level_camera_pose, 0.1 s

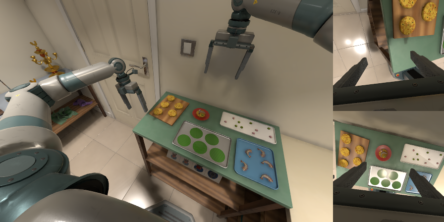R 257 276 521, 0 100 0, 91 0 -41, 128. L -178 506 518, 24 96 -16, 84 -29 -46, 128. Base. Camera 578, 0 71 70, 100 0 0
R564569380500600500591500459128 L455626380524596484584471454128 B500500500

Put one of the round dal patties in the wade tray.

L467626380521597485581474448128
